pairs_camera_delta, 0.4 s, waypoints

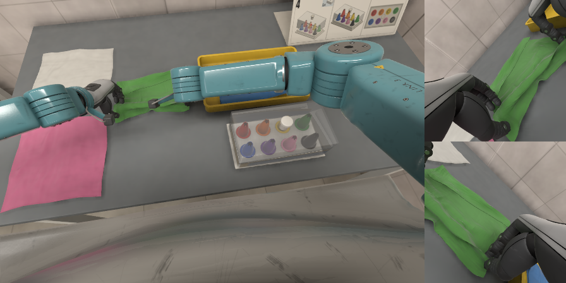R -81 -134 641, -1 39 92, -14 -91 39, 0, tips 13 32 123, 20 43 123, 7 46 123. L -281 -102 607, 1 32 95, -5 94 -32, 32, tips 15 -23 124, 21 -70 125, 4 -71 125. Base. Head -9 66. Camera 545, 0 -41 -91

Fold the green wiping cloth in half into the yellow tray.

R: position x=+1 y=+2 z=+4 rotation rx=+0.0 ry=+0.2 rz=+0.0 thumb thumb_x=+5 thumb_y=+29 thumb_z=-11 index index_x=-2 index_y=-16 index_z=-9 middle middle_x=-2 middle_y=-7 middle_z=-4 | L: position x=+1 y=+6 z=+12 rotation rx=-1.3 ry=+0.1 rz=+0.3 grip=+2 thumb thumb_x=+0 thumb_y=+2 thumb_z=+0 index index_x=+0 index_y=-1 index_z=+0 middle middle_x=+0 middle_y=-1 middle_z=+0 | base forward=+0 left=+0 turn_left=+0.0 | head pan=-0.1 tilt=+0.0
